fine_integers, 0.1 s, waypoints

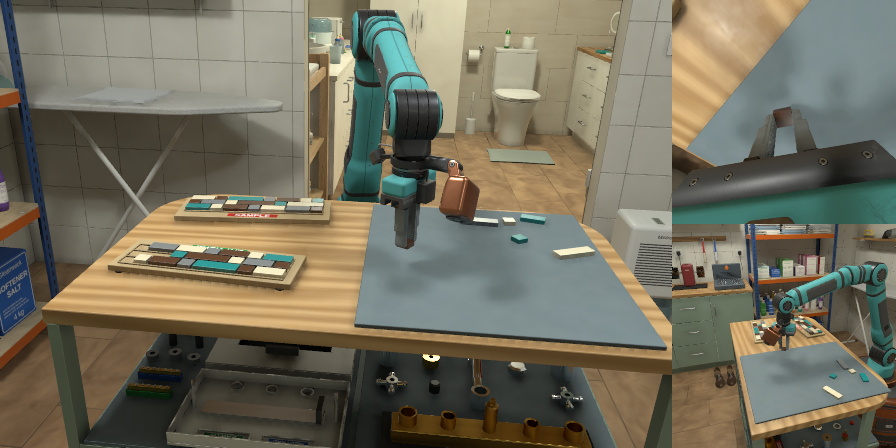R 804 -144 66, 0 1 -100, -61 80 1, 24. Camera 1756 -537 492, -90 25 -37, 26 97 2
80368,-14404,6595,10039,-29750,-124,2355

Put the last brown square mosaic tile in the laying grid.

78148,-20814,6600,10306,-29637,-82,0
